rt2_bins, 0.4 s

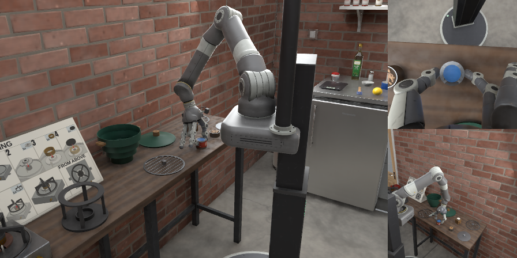R 378 -247 44, -33 9 -94, 26 97 0, 53, tips 0 -40 176, 30 122 159, 0 36 178, -30 122 159. Camera -157 1295 762, 32 -87 -37, -94 -34 -2

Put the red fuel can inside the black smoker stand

0 127 128 137 128 128 128 195 128 138 125 128 119 136 128 108 122 128 119 136
